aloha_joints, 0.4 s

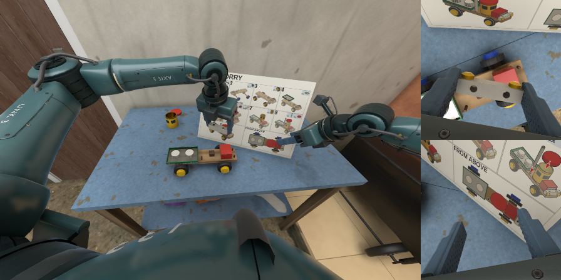R joints 89 59 -94 110 -96 46 8, 525 -172 124, 45 46 -77, 71 -71 -1, 62. L joints 98 30 -90 101 -94 85 55, 490 73 163, 24 -7 -97, -29 -96 0, 71. Torso joints 295. Base. Head 13 44. Camera 109 18 467, 70 16 -69, 22 -98 0
[1.707, 0.518, -1.567, 1.762, -1.647, 1.475, 0.959, 0.65, 1.560, 1.033, -1.643, 1.913, -1.682, 0.804, 0.134, 0.56, 0.295, 0.000, 0.000, 0.000, 0.221, 0.767]

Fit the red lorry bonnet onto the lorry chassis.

[1.619, 0.467, -1.549, 1.725, -1.612, 1.378, 0.379, 0.54, 1.560, 1.032, -1.642, 1.912, -1.682, 0.804, 0.132, 0.56, 0.295, 0.000, 0.000, 0.000, 0.219, 0.767]
